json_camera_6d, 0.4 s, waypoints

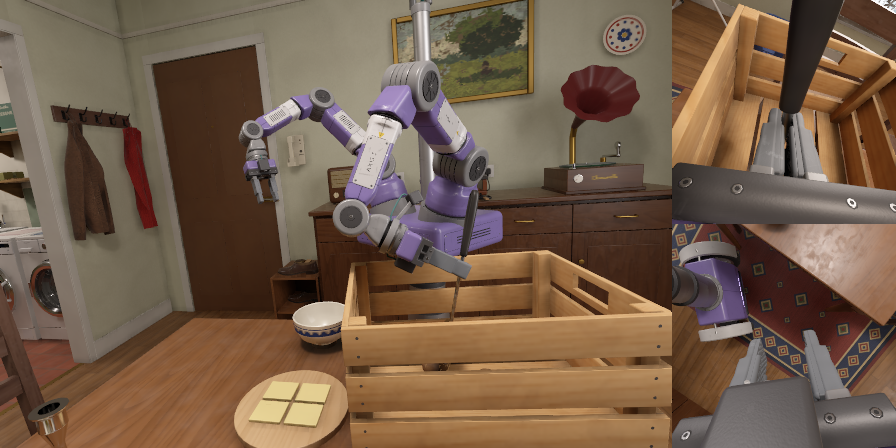R -215 -81 1083, 28 95 -15, -84 17 -51, 40. L 231 83 632, 90 42 -10, -13 3 -99, 8. Camera 418, -9 -98 -17
{"right": {"position": [-0.215, -0.081, 1.083], "rotation": [0.455, -0.275, -0.847, -0.844, 0.169, -0.509], "gripper": 0.040}, "left": {"position": [0.231, 0.083, 0.632], "rotation": [0.409, -0.909, -0.083, -0.126, 0.034, -0.991], "gripper": 0.008}}

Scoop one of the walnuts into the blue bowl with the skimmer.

{"right": {"position": [-0.215, -0.081, 1.083], "rotation": [0.455, -0.275, -0.847, -0.844, 0.169, -0.509], "gripper": 0.040}, "left": {"position": [0.210, 0.085, 0.636], "rotation": [0.409, -0.909, -0.082, -0.126, 0.033, -0.992], "gripper": 0.000}}
